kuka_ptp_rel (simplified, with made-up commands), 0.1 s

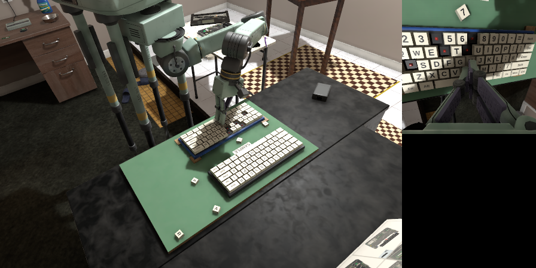R joints -63 97 68 133 61 87 -58, 529 -92 54, -7 -28 -96, -27 -92 28, 0. Torso joints 591. Base. Camera 950 -620 635, -51 51 -69, 77 63 -10

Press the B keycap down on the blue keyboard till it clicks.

GRIP(0.3)
